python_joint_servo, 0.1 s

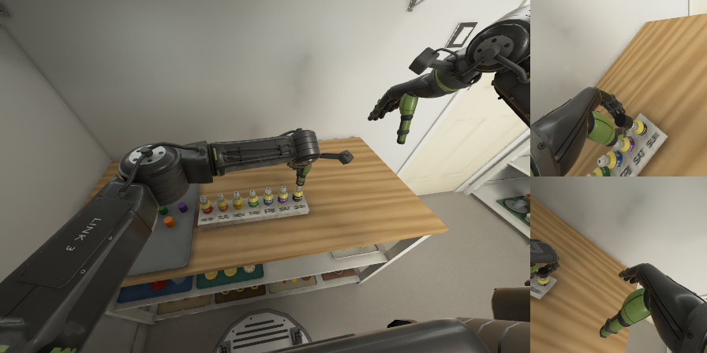R joints 100 75 -68 104 -98 87 -153, 468 -393 1120, 0 0 -100, 100 0 0, 96, tips 15 -12 123, 21 106 124, 4 106 125, -13 107 122, -28 104 102. L joints 89 -11 -93 71 56 -71 69, 502 -199 927, 0 0 -100, -94 34 0, 20, tips 15 -29 124, 24 -65 125, 6 -63 125, -10 -43 56, -22 -42 51. Torso joints 388. Base. Camera 103 -16 1359, 69 -10 -71, -15 -99 0
right.servo_j([1.738, 1.314, -1.191, 1.811, -1.705, 1.515, -2.664])
right.gripper.move(0.096)
right.move_thumb(0.015, -0.012, 0.123)
right.move_index(0.021, 0.106, 0.124)
right.move_middle(0.004, 0.106, 0.125)
right.move_ring(-0.013, 0.107, 0.122)
right.move_little(-0.028, 0.104, 0.102)
left.servo_j([1.557, -0.187, -1.631, 1.247, 0.980, -1.235, 1.207])
left.gripper.move(0.020)
left.move_thumb(0.015, -0.029, 0.124)
left.move_index(0.024, -0.065, 0.125)
left.move_middle(0.006, -0.063, 0.125)
left.move_ring(-0.010, -0.043, 0.056)
left.move_little(-0.022, -0.042, 0.051)
torso.move(0.388)
base.move(0.000, 0.000, 0.000)

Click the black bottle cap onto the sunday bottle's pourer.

left.servo_j([1.553, -0.183, -1.634, 1.257, 0.971, -1.232, 1.216])
left.gripper.move(0.005)
left.move_thumb(0.017, -0.045, 0.119)
left.move_index(0.023, -0.056, 0.122)
left.move_middle(0.006, -0.056, 0.121)
left.move_ring(-0.011, -0.043, 0.055)
left.move_little(-0.021, -0.042, 0.051)
